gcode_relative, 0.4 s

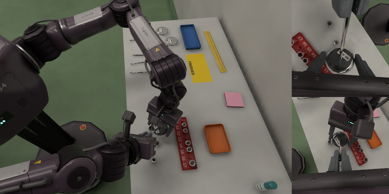R 519 197 1047, 0 64 -77, 90 33 28, 5. L 520 275 958, 1 -25 -97, -100 0 -1, 69. Camera 632 39 1623, -30 41 -86, 82 58 -1

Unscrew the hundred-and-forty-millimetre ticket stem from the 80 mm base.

T1 G91 G1 X0.2 Y0.0 Z-0.4 A-10.0 B-28.2 C38.3 S0.0
T2 G91 G1 X0.0 Y0.0 Z0.0 A0.0 B0.0 C0.0 S59.4
